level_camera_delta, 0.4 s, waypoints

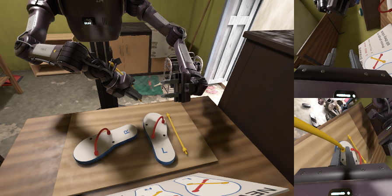R -29 379 496, 68 71 21, 73 -60 -33, 13. L 71 281 419, -79 -28 -55, 6 85 -52, 36. Camera 511, 2 61 79, 100 -3 0

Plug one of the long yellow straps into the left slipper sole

R502501491522524510487 L493503495489498500500
